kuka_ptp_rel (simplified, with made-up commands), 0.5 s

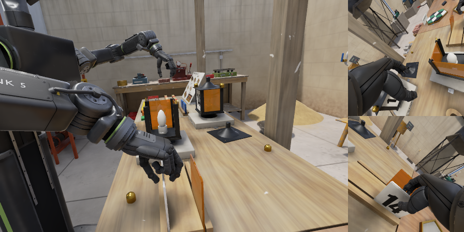R joints 98 72 -122 127 30 -46 74, 481 -257 119, 13 2 -99, 98 14 14, 20, tips 13 23 104, 20 56 105, 5 55 105, -8 34 55, -18 33 50. L joints 131 78 -117 121 92 -62 19, 462 280 302, 0 0 -100, -90 44 0, 48, tips 13 -9 105, 20 -69 105, 5 -69 105, -8 -34 55, -18 -33 50. Torso joints 701. Base. Camera 529 -568 339, -5 96 -28, 100 3 -8

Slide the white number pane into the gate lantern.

R: PTP_REL {A1 -0.03, A2 -0.03, A3 0.02, A4 -0.05, A5 0.02, A6 0.02, A7 -0.01}
R: GRIP(9.7)
R: SET_thumb({thumb_x -0.1, thumb_y 4.2, thumb_z 0.0})
R: SET_index({index_x 0.1, index_y -6.5, index_z 0.1})
R: SET_middle({middle_x 0.0, middle_y -6.3, middle_z 0.1})
L: PTP_REL {A1 -0.02, A2 -0.05, A3 -0.01, A4 -0.05, A5 0.01, A6 0.03, A7 -0.01}
L: GRIP(47.6)
